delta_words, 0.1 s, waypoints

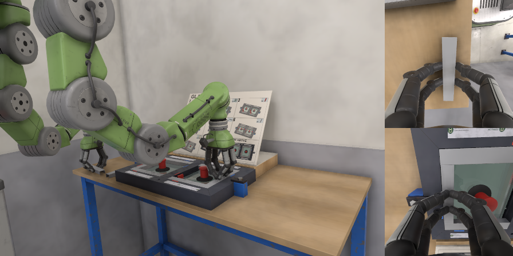R 76 293 839, 1 100 0, -76 0 64, 0, tips 19 -4 146, 18 7 146, -18 6 146, -18 -5 146. L -455 335 1145, 0 100 1, -73 1 -69, 19, tips 19 17 146, 18 -18 146, -18 -17 146, -18 17 146. Base. Camera 351, -1 16 99, 100 7 0

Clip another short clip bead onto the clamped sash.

R left 2 down 13 near 1 tipaway 0t500513494i500480490m500479489r500520490 L right 1 away 1 tipnear 1 cw 1 close 15t500488495i500518493m500519492r500481492 B499501500
